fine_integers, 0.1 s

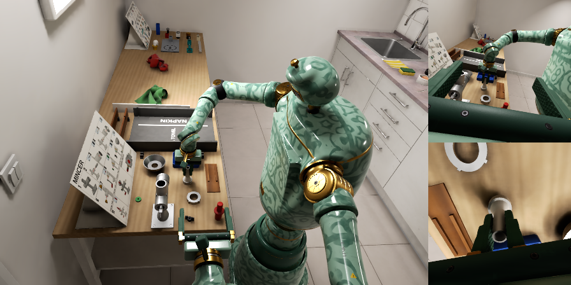R 452 -149 864, 0 -1 -100, 100 6 0, 18. L 397 281 1163, 6 -100 0, -100 -6 0, 110. Base. Camera 439 743 1811, -8 -76 -65, -100 3 8
45230,-14913,86446,21566,22811,-94,1768,39670,28091,116341,12522,-11857,12550,11000,0,0,0

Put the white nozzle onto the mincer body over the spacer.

45269,-14902,87002,21566,22812,-91,0,39663,28083,116344,12522,-11858,12551,11000,2,7,5
